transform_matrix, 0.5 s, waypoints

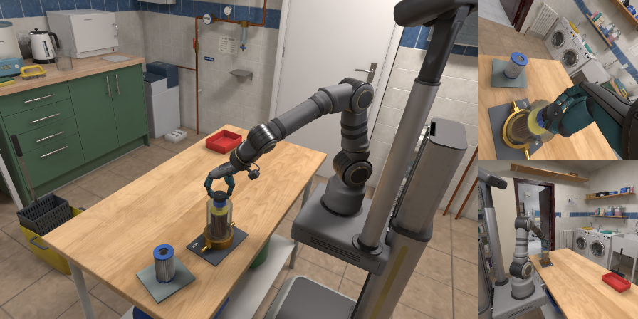R 354 359 1010, -1 -1 -100, 92 39 -1, 30, tips 14 19 104, 17 61 105, 3 61 105. Base. Camera -34 975 1558, 41 -76 -50, -86 -50 6
matrix: -0.392 0.920 -0.007 0.354 0.920 0.392 -0.007 0.359 -0.004 -0.009 -1.000 1.010; gripper: 0.030; thumb: 0.014 0.019 0.104; index: 0.017 0.061 0.105; middle: 0.003 0.061 0.105
base: 0.000 0.000 0.000

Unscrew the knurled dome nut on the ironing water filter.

matrix: -0.963 0.271 0.001 0.355 0.271 0.963 -0.005 0.358 -0.002 -0.005 -1.000 1.011; gripper: 0.015; thumb: 0.015 0.048 0.093; index: 0.017 0.041 0.099; middle: 0.004 0.052 0.102
